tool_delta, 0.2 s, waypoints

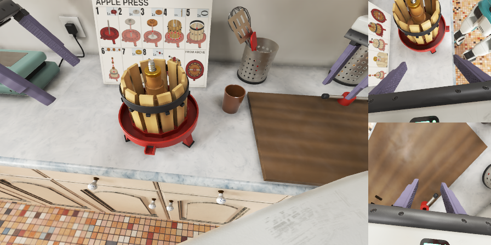R 445 315 386, -1 100 -1, -42 0 91, 61. L -273 229 316, 50 86 2, 3 0 -100, 128. Base. Head -19 51. Camera 448, 0 78 63, 100 0 0

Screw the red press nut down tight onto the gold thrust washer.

R433501515500498500500 L500500500 B500500500 E499500
